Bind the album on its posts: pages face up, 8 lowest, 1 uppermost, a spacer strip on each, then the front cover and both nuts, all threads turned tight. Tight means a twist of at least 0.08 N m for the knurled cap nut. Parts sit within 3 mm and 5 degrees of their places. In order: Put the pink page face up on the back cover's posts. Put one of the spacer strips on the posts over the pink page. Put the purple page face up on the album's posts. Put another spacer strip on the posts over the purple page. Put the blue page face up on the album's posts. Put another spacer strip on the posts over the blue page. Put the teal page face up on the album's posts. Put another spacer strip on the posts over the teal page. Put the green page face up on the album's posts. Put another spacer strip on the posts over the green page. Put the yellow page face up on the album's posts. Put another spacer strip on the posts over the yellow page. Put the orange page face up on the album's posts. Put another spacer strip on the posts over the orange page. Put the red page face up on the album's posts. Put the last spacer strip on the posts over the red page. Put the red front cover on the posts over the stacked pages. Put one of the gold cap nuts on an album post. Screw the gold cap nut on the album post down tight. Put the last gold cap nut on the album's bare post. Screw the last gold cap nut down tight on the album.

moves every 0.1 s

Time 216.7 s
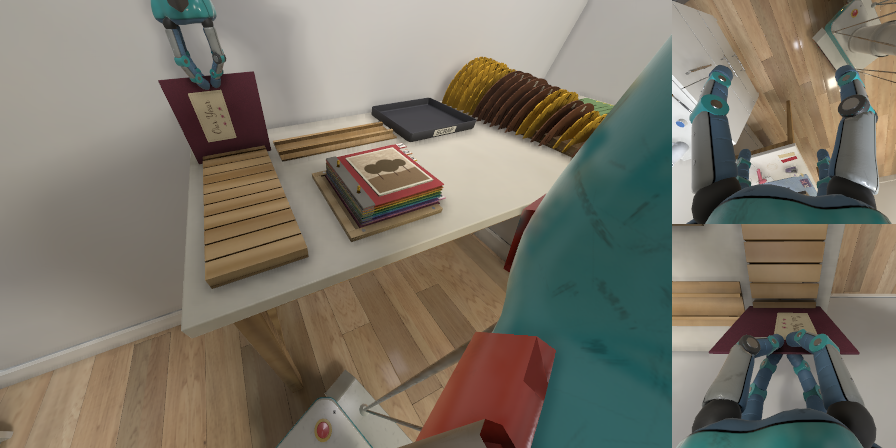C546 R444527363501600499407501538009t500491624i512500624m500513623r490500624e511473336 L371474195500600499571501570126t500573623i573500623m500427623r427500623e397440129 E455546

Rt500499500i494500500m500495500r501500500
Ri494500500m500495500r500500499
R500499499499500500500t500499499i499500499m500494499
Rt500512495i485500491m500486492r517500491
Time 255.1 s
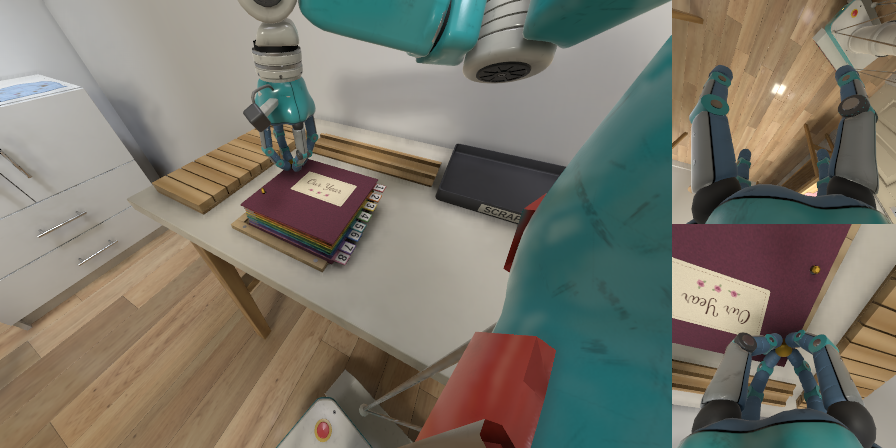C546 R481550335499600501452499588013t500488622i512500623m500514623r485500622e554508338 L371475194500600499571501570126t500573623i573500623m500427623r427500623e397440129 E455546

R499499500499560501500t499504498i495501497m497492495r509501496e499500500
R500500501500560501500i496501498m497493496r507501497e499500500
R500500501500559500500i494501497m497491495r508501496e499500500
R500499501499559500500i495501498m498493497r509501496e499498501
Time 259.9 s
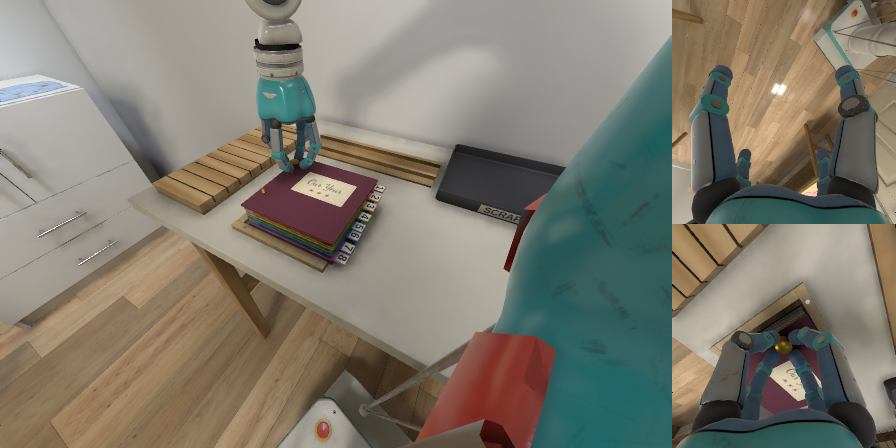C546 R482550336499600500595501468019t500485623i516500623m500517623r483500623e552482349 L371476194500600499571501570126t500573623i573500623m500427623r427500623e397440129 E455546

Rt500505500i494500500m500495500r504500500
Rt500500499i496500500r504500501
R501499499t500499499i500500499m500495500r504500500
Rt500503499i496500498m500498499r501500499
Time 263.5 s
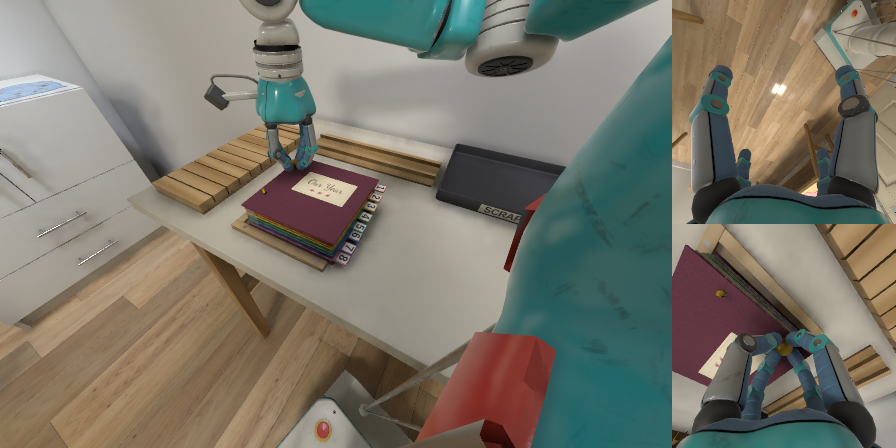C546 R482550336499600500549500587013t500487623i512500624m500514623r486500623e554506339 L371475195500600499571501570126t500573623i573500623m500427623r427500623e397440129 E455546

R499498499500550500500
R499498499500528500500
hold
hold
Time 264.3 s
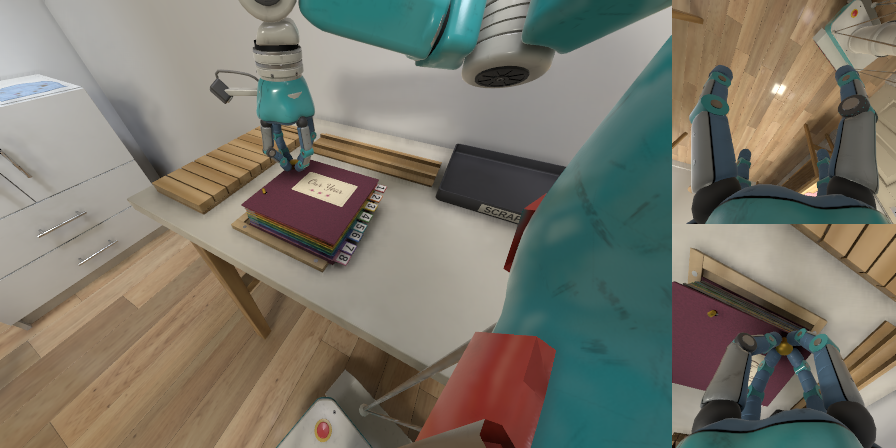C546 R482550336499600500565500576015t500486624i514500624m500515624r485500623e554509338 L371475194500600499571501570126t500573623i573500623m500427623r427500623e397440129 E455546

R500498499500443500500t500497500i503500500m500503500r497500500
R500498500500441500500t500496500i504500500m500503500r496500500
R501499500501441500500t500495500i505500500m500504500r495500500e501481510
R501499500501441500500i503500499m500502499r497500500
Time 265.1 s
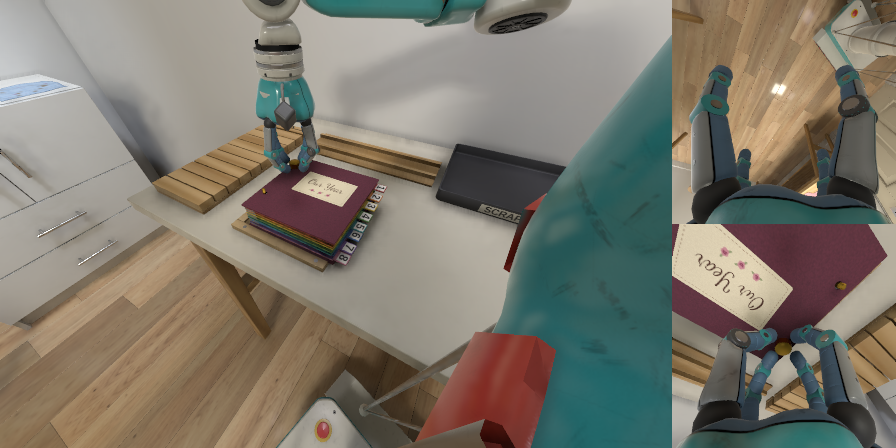C546 R482550336499600500412499548026t500480623i519500623m500519623r481500623e554496344 L371475194500600499571501570126t500573623i573500623m500427623r427500623e397440129 E455546

R501498500501441500500
R500498499501441500500
R500498499501441499500
R501499499501441499500
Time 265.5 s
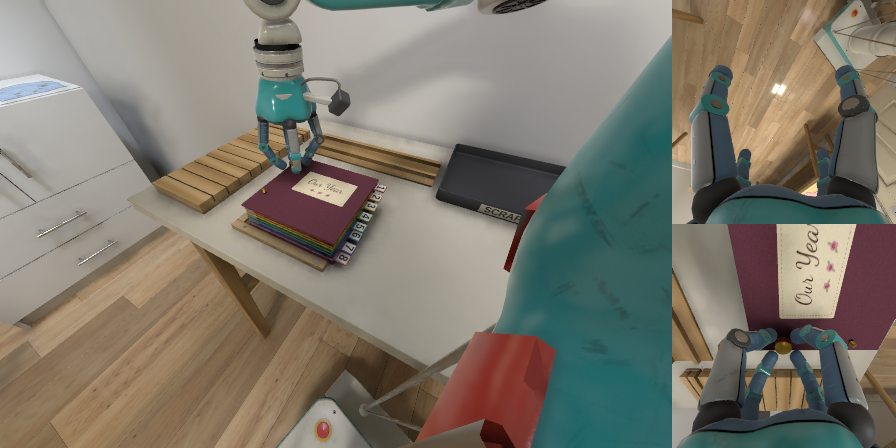C546 R482550335499600501407500462026t500480623i519500623m500519624r481500623e554492346 L371475194500600499571501570126t500573623i573500623m500427623r427500623e397440129 E455546

R501499500500441500500
R500499500500441500500
R500498500501441499500
R501498499501440499500
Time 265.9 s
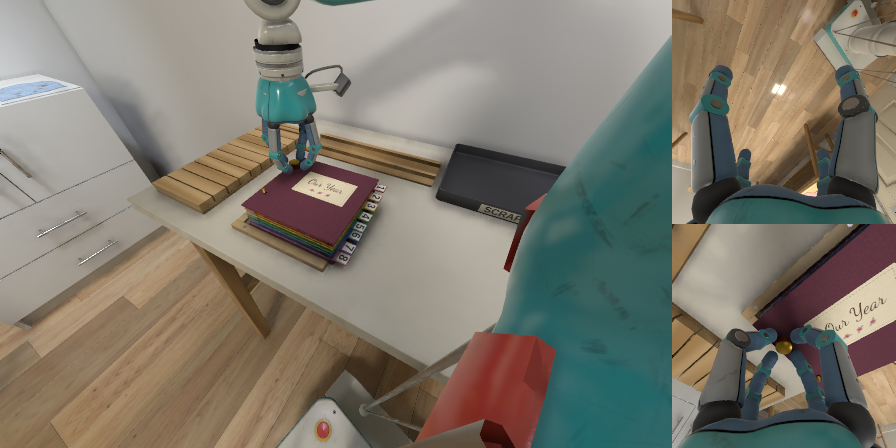C546 R482550336499600500461500408026t500480623i519500623m500519624r481500623e553488347 L371475194500600499571501570126t500573623i573500623m500427623r427500623e397440129 E455546

R501499499500440500500
R501499500500441500500
R500498500501441500500
R500499500501441500500
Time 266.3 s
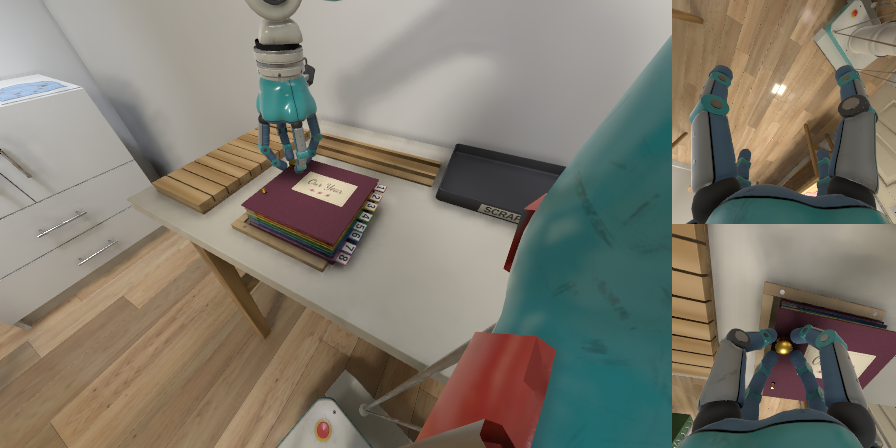C546 R482550335499600500557501418026t500480623i519500623m500519624r481500623e553484348 L371475194500600499571501570126t500573623i573500623m500427623r427500623e397440129 E455546

R501499500500441500500
R501499500500445499500
R500499499501466500500
R500498499500487500500
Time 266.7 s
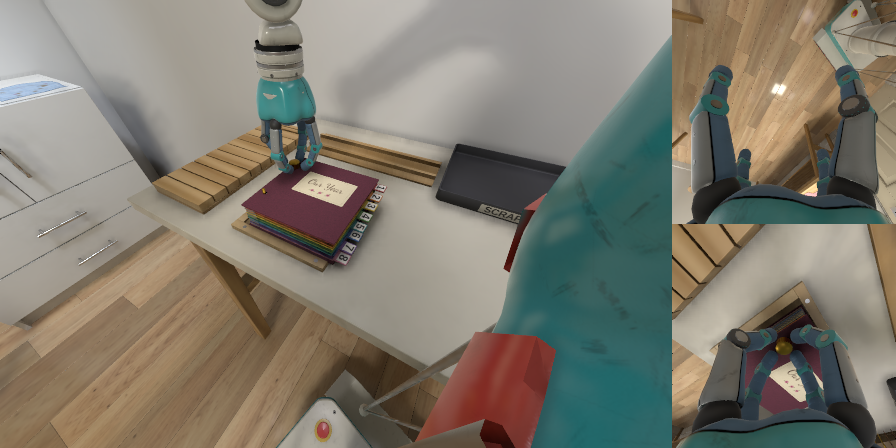C546 R482550335499600500594501466026t500480623i519500623m500519624r481500623e552482348 L371475194500600499571501570126t500573623i573500623m500427623r427500623e397440129 E455546

R501498500500498500500
hold
R500499499
Rt500505499i496500500m500495499r503500500
Ri495500500m500494499r504500500
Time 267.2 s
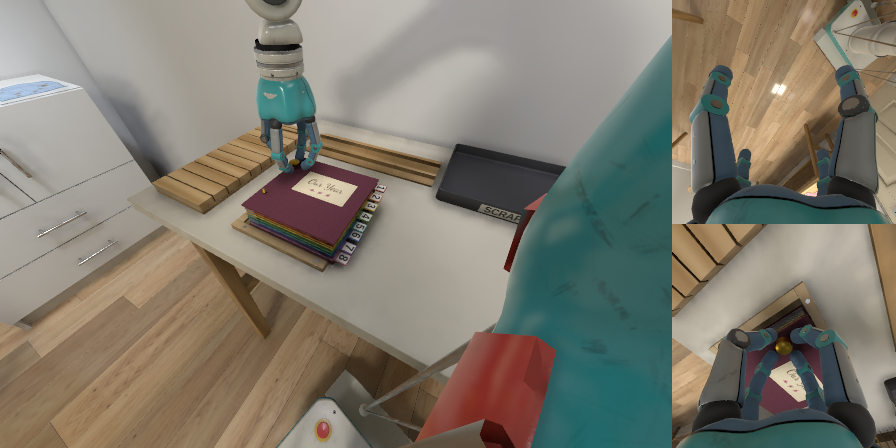C546 R482550336499600500595501468025t500480623i519500623m500519624r481500623e552482348 L371475194500600499571501570126t500573623i573500623m500427623r427500623e397440129 E455546

Rt500505500m500494500r504500500
Rt500504500i495500500m500495500r504500500
Rt500502500i495500500m500499500r504500500
Rt500499500i499500500m500500499r504500500
Rt500502499i497500498m500496498r501500499
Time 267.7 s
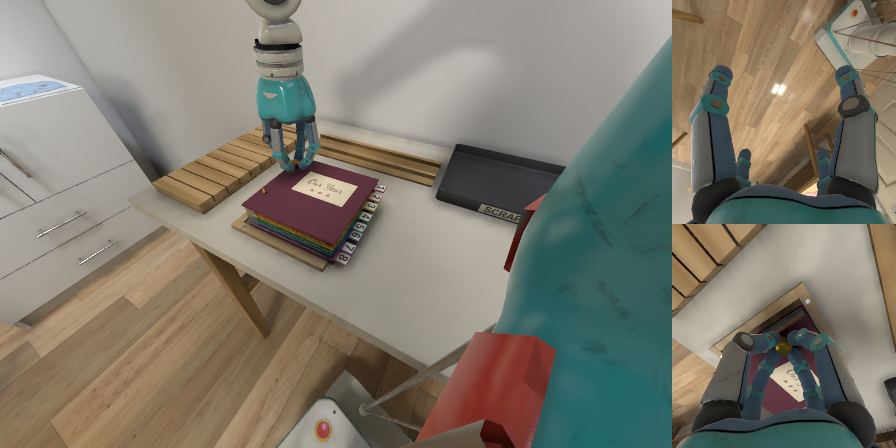C546 R482550336499600500595501468017t500485623i515500624m500515624r486500624e552482349 L371475194500600499571501570126t500573623i573500623m500427623r427500623e397440129 E455546

Rt500506498i492500496m500491496r506500497
Rt500507497i489500495m500489495r508500495
Rt500505498i491500497m500491497r507500497
Ri492500496
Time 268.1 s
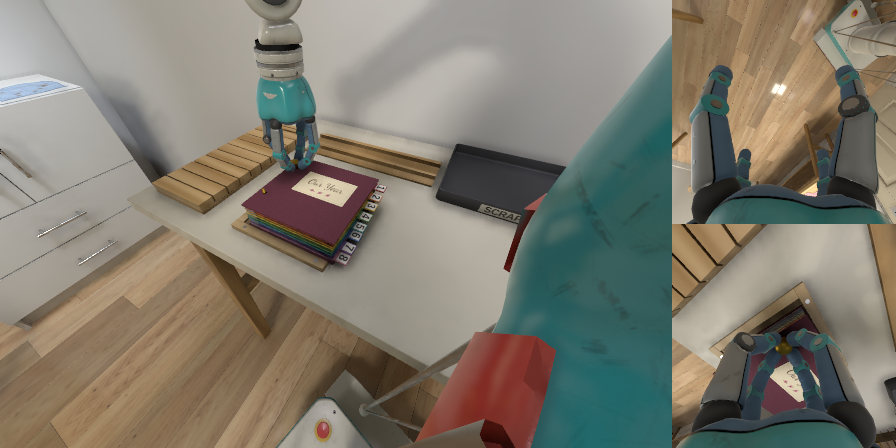C546 R482550336499600500595501468014t500486623i514500624m500513624r486500623e552482349 L371475194500600499571501570126t500573623i573500623m500427623r427500623e397440129 E455546

hold
hold
R501499499500524500500
R501499499500549500500e500504499
R501499499500558501500
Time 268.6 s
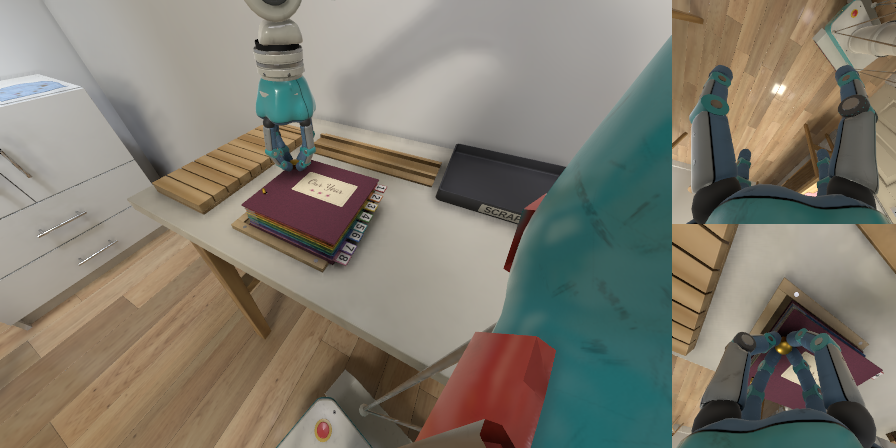C546 R482550335499600500570501429014t500486623i513500623m500513624r486500623e552483348 L371475195500600499571501570126t500573623i573500623m500427623r427500623e397440129 E455546

R501499499500559501500
R501499499499560500500
R501499499499560500500
R501499499500559500500
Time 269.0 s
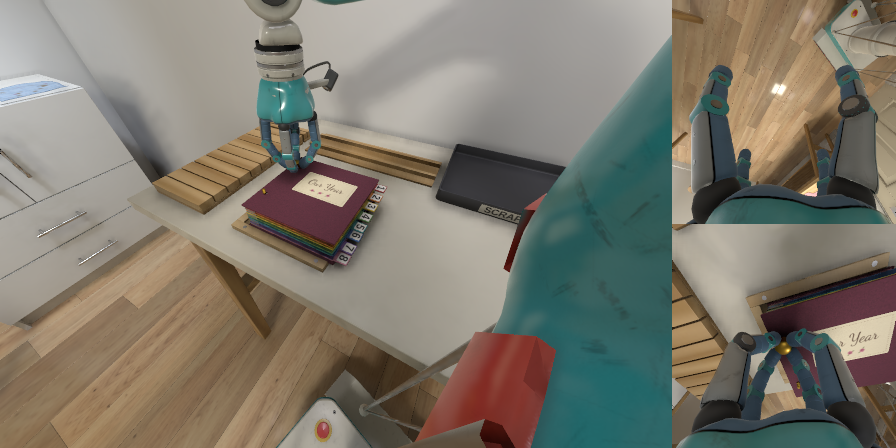C546 R482550335499600500488500401014t500486623i513500623m500513624r486500623e553486347 L371475194500600499571501570126t500573623i573500623m500427623r427500623e397440129 E455546

R500499499500559501500t500506497i493500497m500491495
R500499499499560501500i492500496m500490494r508500496e501507498
R500499498499560500500i493500497m500491495r507500497
R500499498500559500500m499492496r506500497
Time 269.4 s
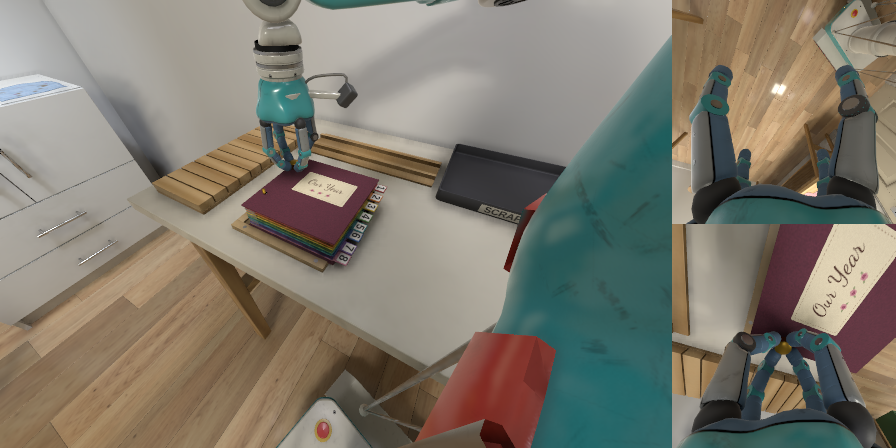C546 R482550335499600500415500448013t500486623i513500623m500512623r486500623e554490346 L371475194500600499571501570126t500573623i573500623m500427623r427500623e397440129 E455546

R500498499500559501500m499492496
R500498499499559501500t500507497i492500497m499491496r508500497
R500499499499559500500t500508496i491499496m499489495r509499496
R500499499500560500500m499488494
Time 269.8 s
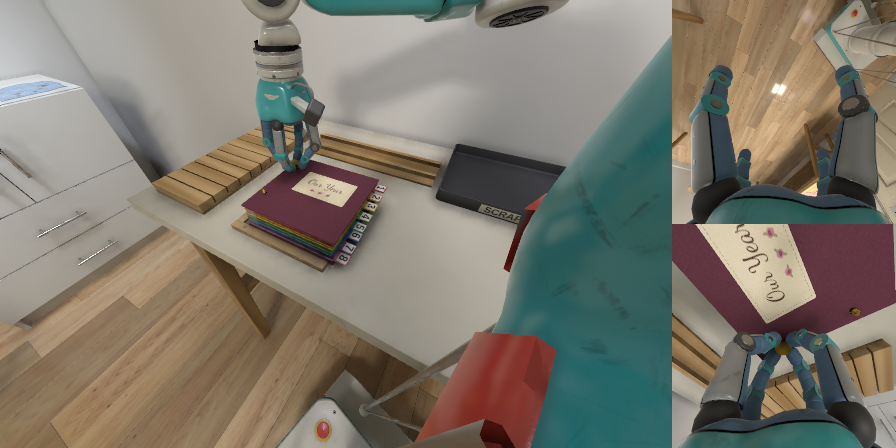C546 R482551335499600500403499522013t500486623i513500623m500513623r486500623e554495345 L371475194500600499571501570126t500573623i573500623m500427623r427500623e397440129 E455546

R499498499500560501500m499488494r510499495
R499499499500559501500i491499496m499488494e500510496
R499499499499559501500
R499498499499559501500
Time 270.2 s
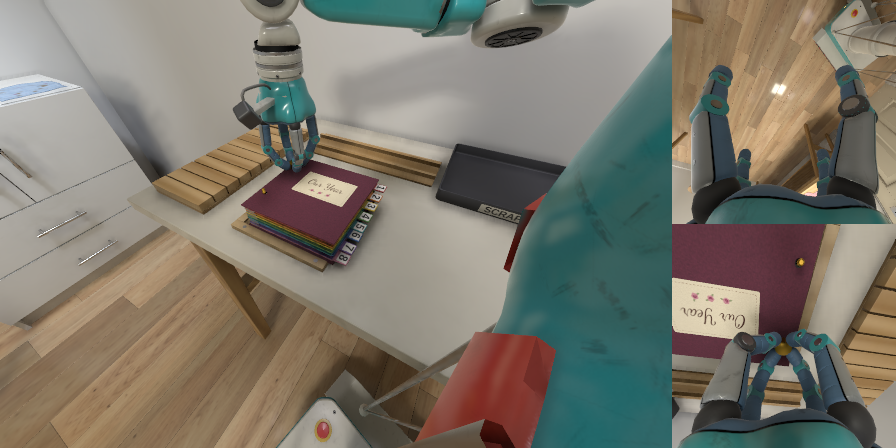C546 R482550336499600500467500594013t500487623i513500623m500513623r486500623e554499343 L371475194500600499571501570126t500573623i573500623m500427623r427500623e397440129 E455546

R499498499500559501500i492499496m499488494r509499496
R499498499500560500500i492499496m499488494r509499496
R499499499500560500500m499488494
R499499499500559501500i491499496m498488494
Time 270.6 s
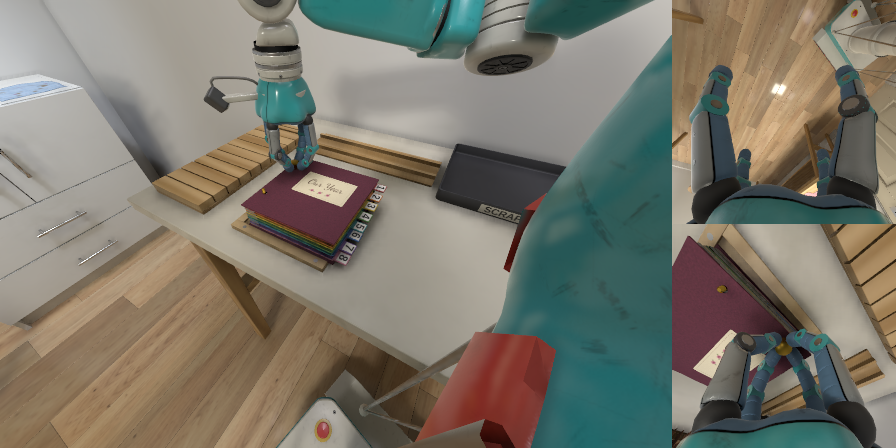C546 R482551336500600500553500585013t500487623i513500623m500513623r486500623e554506339 L371475194500600499571501570126t500573623i573500623m500427623r427500623e397440129 E455546

R499498499500555501500m498488493r509499495e499513492
R499498499500534501500m498488493r509499495
R499498499500512501500m498487494
R499498499m498487494
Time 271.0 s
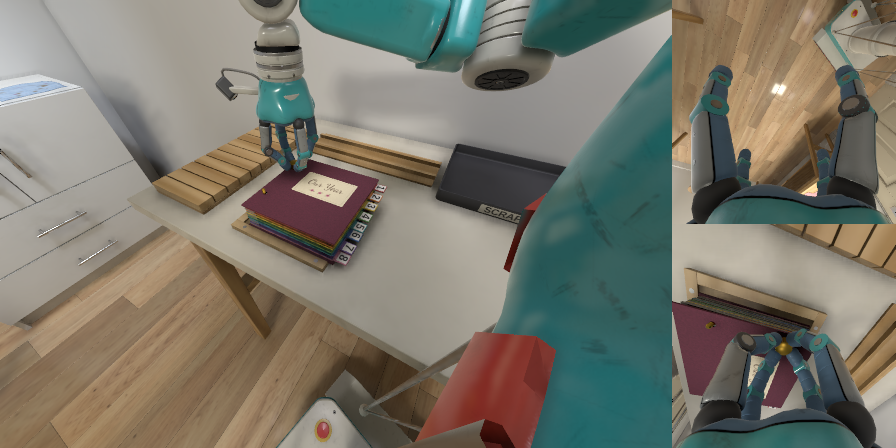C546 R482551336499600500583501555013t500487623i513500623m500513623r487500622e554510337 L371475195500600499571501570126t500573623i573500623m500427623r427500623e397440129 E455546

R499498499500500500500m498487494
Rm498487493r509500496
Rt500505497i493500497m499490495r506500497
R499498499500498501500t500502499i498500499m500497498r502500499
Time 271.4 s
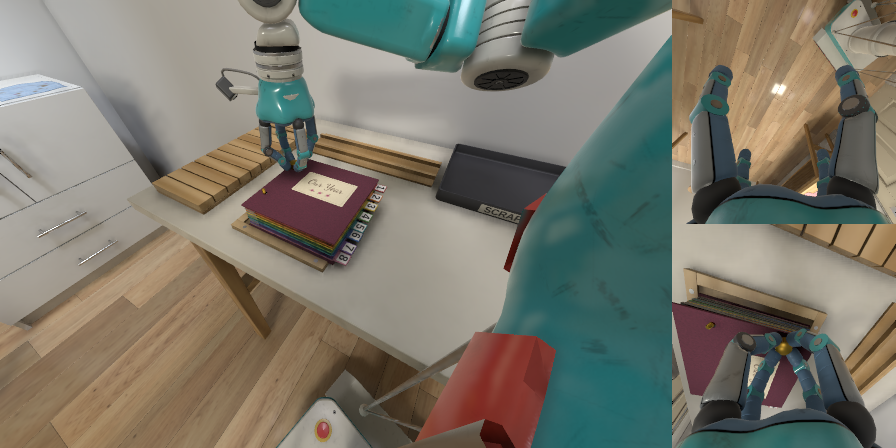C546 R482551336500600500583500555013t500487623i513500623m500513623r486500623e553510337 L371475194500600499571501570126t500573623i573500623m500427623r427500623e397440129 E455546

R499498499500493501500t500499500i501500500m500501500r499500500
R499498499500473500500t500498500i502500500m500502500r498500500
R500498499501452500500t500496500i503500500m500503500r497500500
R500499500501443500500t500496500i504500500m500503500r496500500
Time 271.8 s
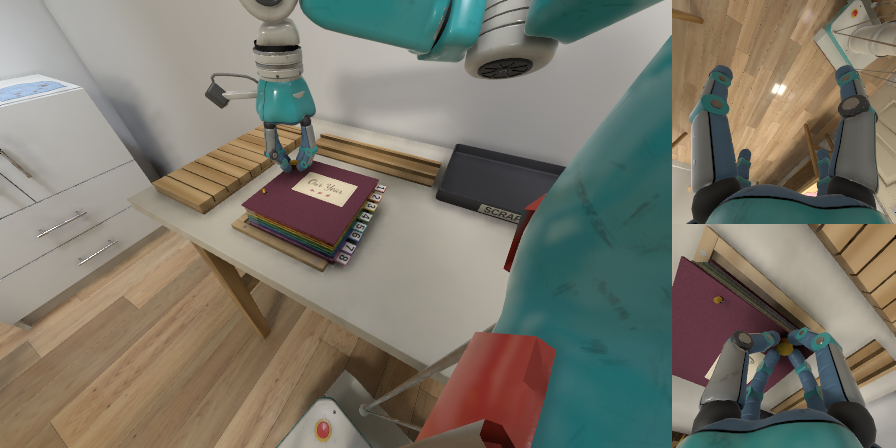C546 R482550335499600500547500588020t500484623i516500624m500517624r484500623e554507339 L371475194500600499571501570126t500573623i573500623m500427623r427500623e397440129 E455546

R501499500500441499500m500502499
R501498500500441499500i503500500m500503500r499500500
R500498500501441500500t500499500r499500500
R501499500501441500500m500501500
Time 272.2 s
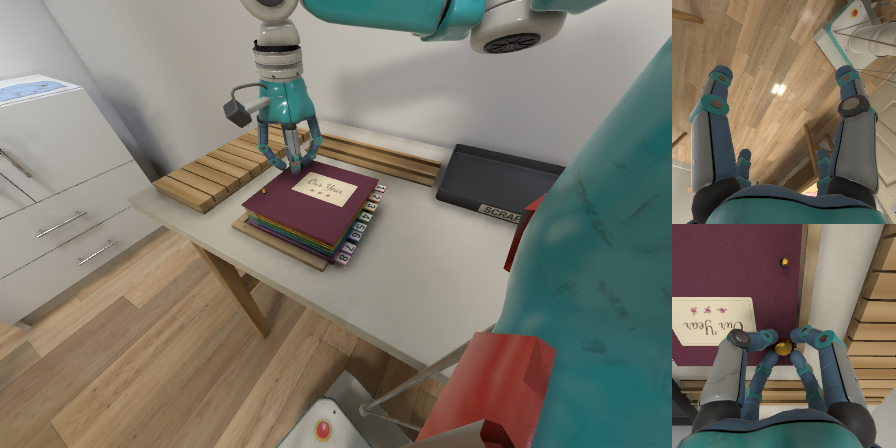C546 R482550336499600501461499592025t500482623i519500624m500519624r482500623e554501342 L371475194500600499571501570126t500573623i573500623m500427623r427500623e397440129 E455546

R501499499500441500500
R501499499500441499500
R500498500501441499500
R500498500500441500500
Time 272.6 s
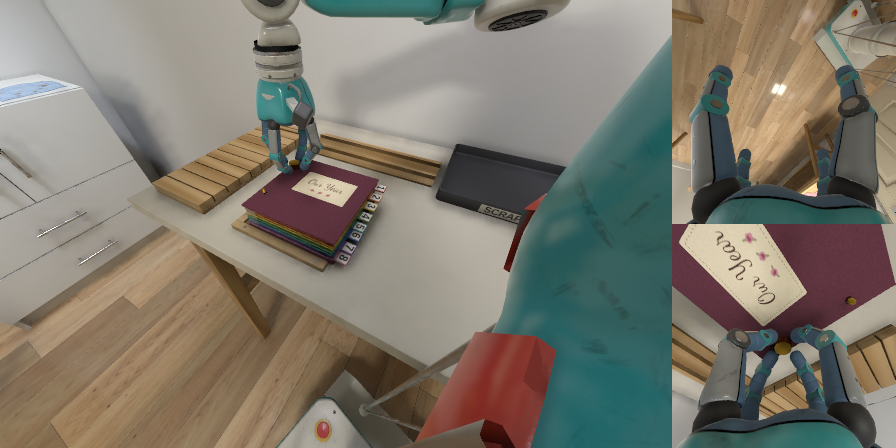C546 R482550336499600501404499527025t500481623i519500624m500519623r481500623e554496344 L371475194500600499571501570126t500573623i573500623m500427623r427500623e397440129 E455546

R501499500500441500500
R501499500501441500500
R500498499501441500500
R500499499500441499500e497487504
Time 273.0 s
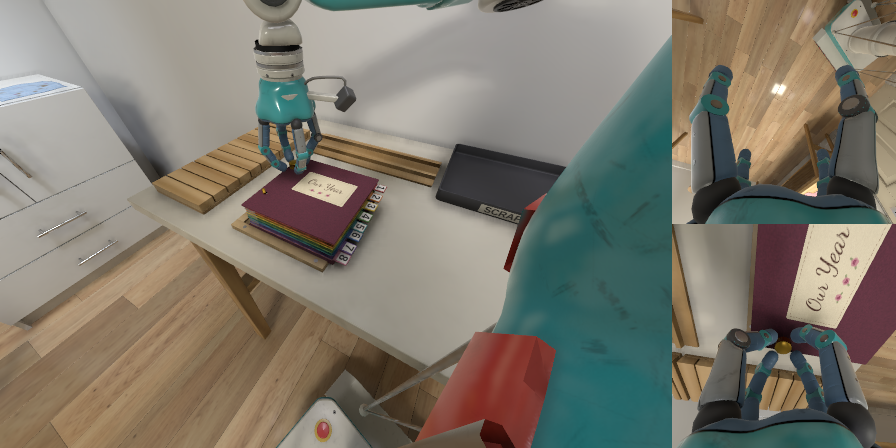C546 R482550335499600500418499442025t500481623i519500624m500519623r481500623e554491346 L371475194500600499571501570126t500573623i573500623m500427623r427500623e397440129 E455546

R501499499500441499500
R501498500501441500500
R501499500501440500500
R500498500501440500500
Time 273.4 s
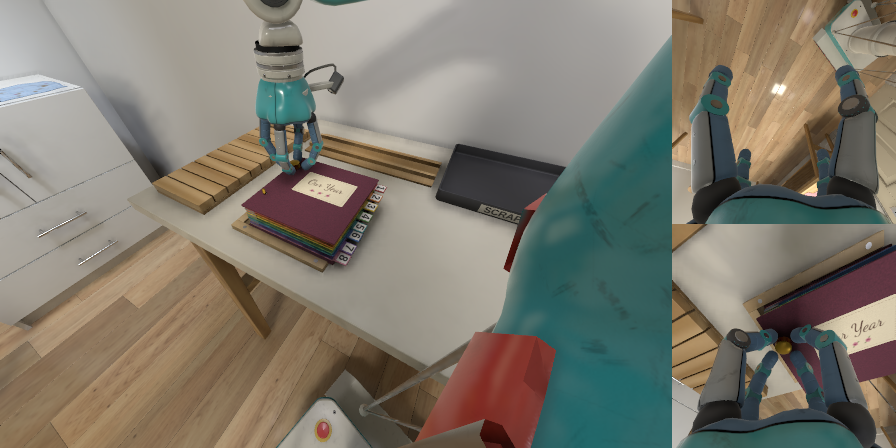C546 R482551335499600500494500400025t500481623i519500624m500519623r481500623e553486347 L371475194500600499571501570126t500573623i573500623m500427623r427500623e397440129 E455546

R500499499500441499500
R501499499500441499500
R501499500501441500500
R501498500501441500500
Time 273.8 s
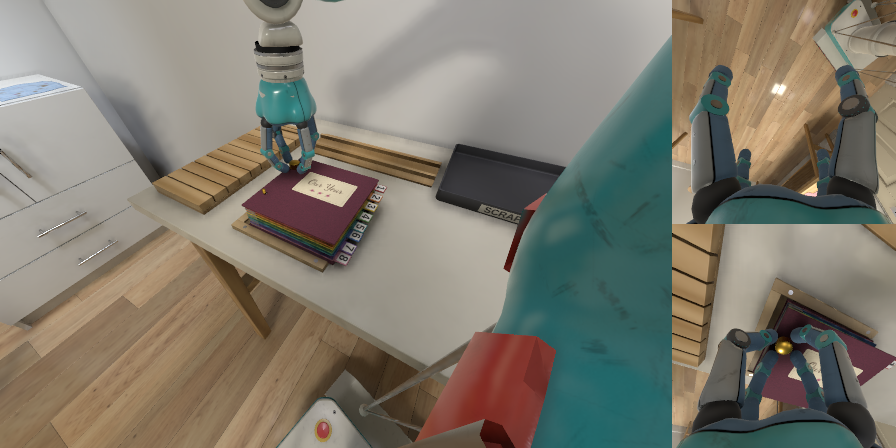C546 R482551335499600501574501433025t500481623i519500624m500519623r481500623e552483348 L371475194500600499571501570126t500573623i573500623m500427623r427500623e397440129 E455546

R500498499500445500500
R500499499500465500500
hold
R501499500500498500500
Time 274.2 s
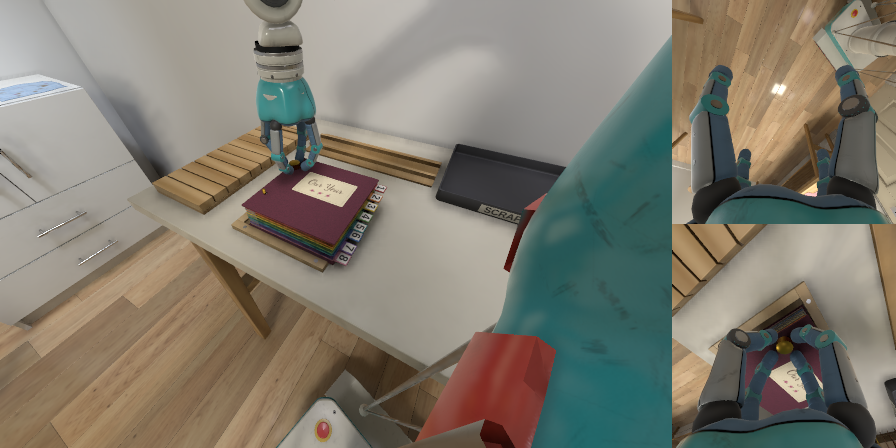C546 R482551335499600500595501469025t500481623i519500624m500519623r481500623e552481349 L371475194500600499571501570126t500573623i573500623m500427623r427500623e397440129 E455546

hold
hold
Rt500504500i495500499m500495499r503500500
Ri494500499m500494499r504500500
Rt500504501i494500500m500495500
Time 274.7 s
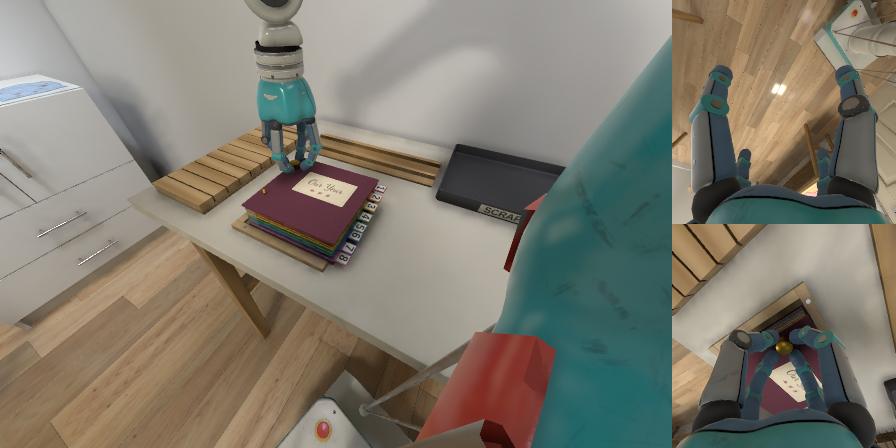C546 R482551335499600500595501469019t500484623i516500623m500516623r483500623e552481349 L371475194500600499571501570126t500573623i573500623m500427623r427500623e397440129 E455546

Rt500504500i495500500m500496500r504500500
Rt500505500i500500499m500496500r504500500
Rt500501499i500500499m500499500r504500500
Rt500502499i497500499m500498499r501500500
Rt500505497i491500497m500493497r505500497
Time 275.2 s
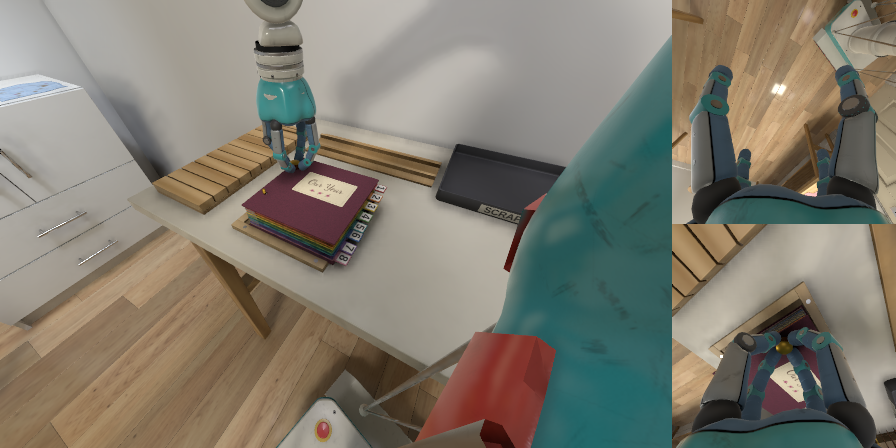C546 R482551335499600500595501469015t500486624i515500623m500514624r486500623e552481349 L371475194500600499571501570126t500573623i573500623m500427623r427500623e397440129 E455546

Rt500507497i490500496m500492496r506500496
hold
Rr506500497
hold
Rm500492496
R500498499500504500500i491500496r507500497
R500498499500525500500
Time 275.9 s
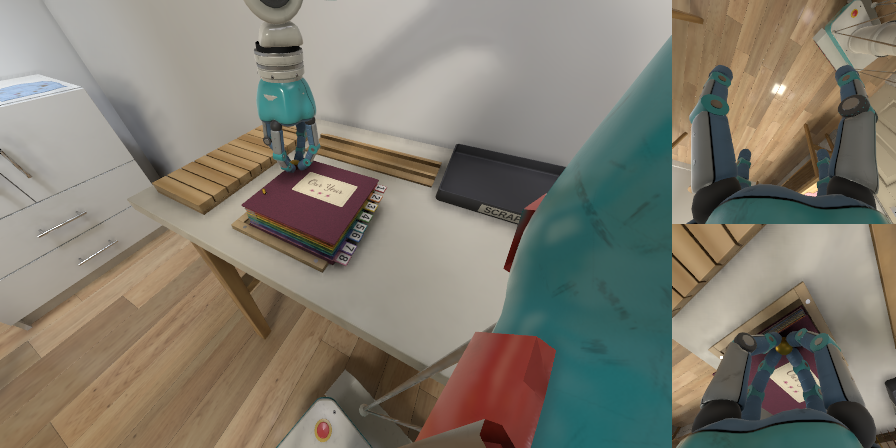C546 R482551335499600500595501468013t500487623i513500623m500513623r487500622e552482348 L371475194500600499571501570126t500573623i573500623m500427623r427500623e397440129 E455546

R501498499500547500500
R501498499500557501500t500507497
R501498500500559501500
R501498500499560500500i490500496m500491496e501505499
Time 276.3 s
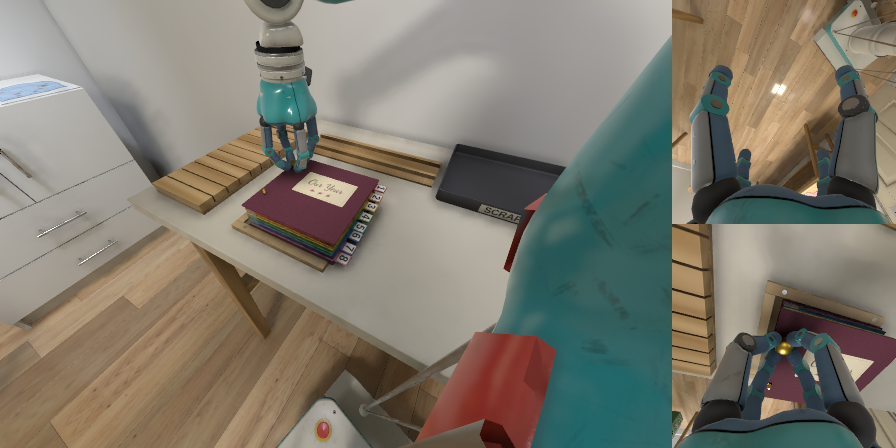C546 R482551335499600500543501410013t500487623i513500623m500513623r487500623e553485348 L371475194500600499571501570126t500573623i573500623m500427623r427500623e397440129 E455546

R501498500499560500500r508500496
R500498499500559501500
R501498499500559501500t500507496i490500495m500490495r509500496
R501498499500560500500
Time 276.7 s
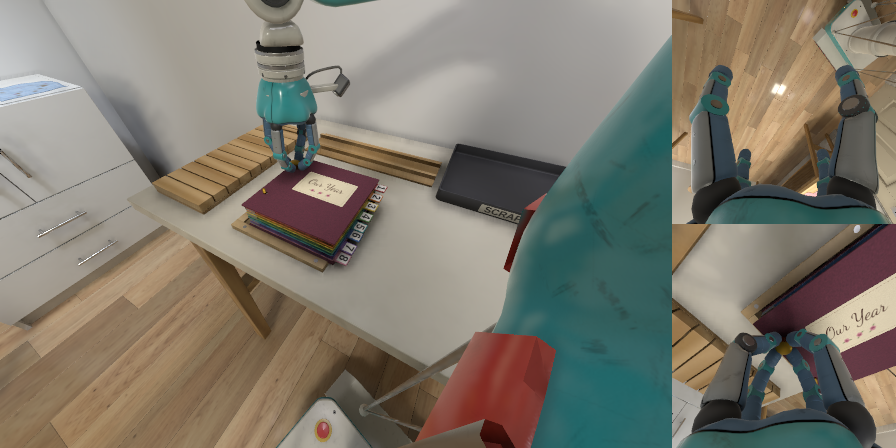C546 R482551336499600500456500410013t500487623i513500624m500513623r487500623e554488347 L371475194500600499571501570126t500573623i573500623m500427623r427500623e397440129 E455546

R500498499499560500500t500508496
R500498499499559501500
R501498499500559501500
R501498499500560500500e500508497
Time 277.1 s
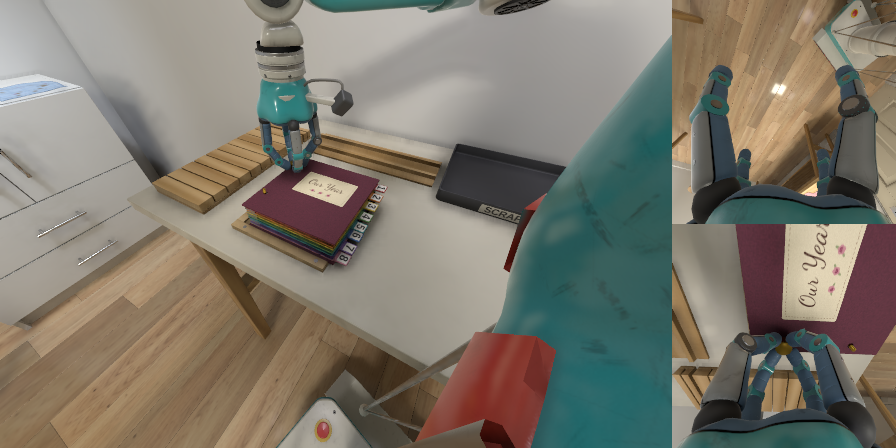C546 R482551336499600500402499478013t500487623i513500623m500513623r487500623e555492346 L371475194500600499571501570126t500573623i573500623m500427623r427500623e397440129 E455546

R500498498499560500500
R500499498499559500500
R501498499500559500500
R500498498500559501500
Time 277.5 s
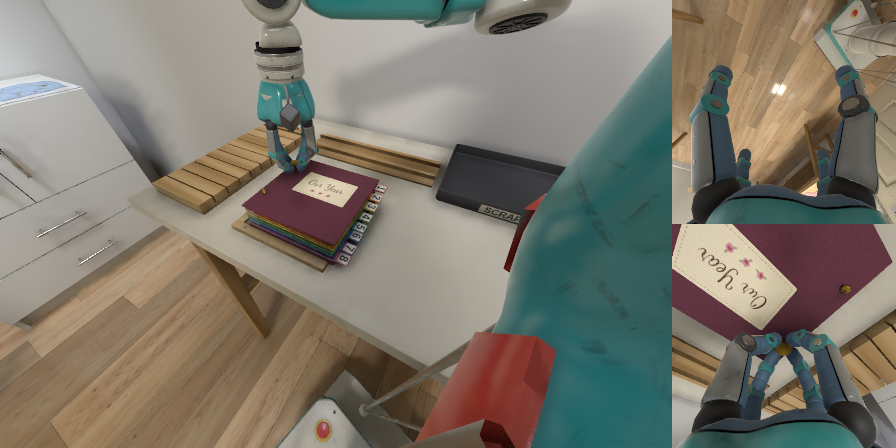C546 R482551335500600500415500553012t500487623i513500623m500513623r487500623e554497344 L371476195500600499571501570126t500573623i573500623m500427623r427500623e397440129 E455546

R500498498500560501500
R500498499499560501500
R500498499499559500500e499511495
R499498499500559500500
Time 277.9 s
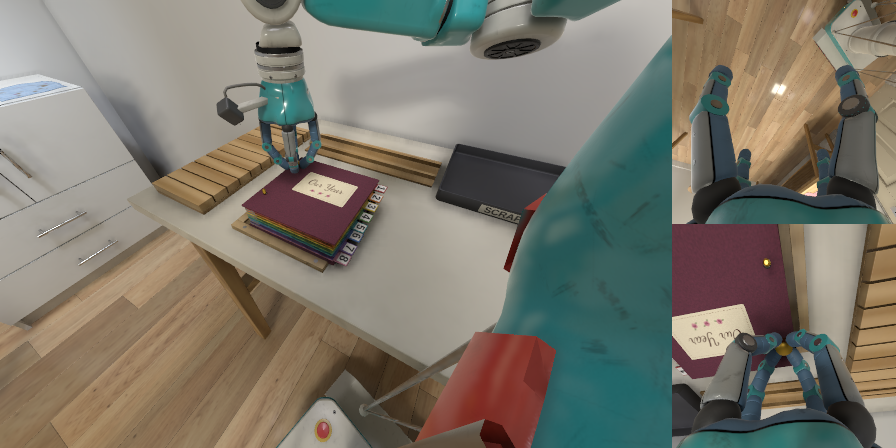C546 R482551335499600500500500600013t500488623i513500623m500513623r487500623e555502341 L371475194500600499571501570126t500573623i573500623m500427623r427500623e397440129 E455546

R499498499500559500500
R499498499500560501500t500507497r510500495
R499498499500556501500
R499498499500534501500
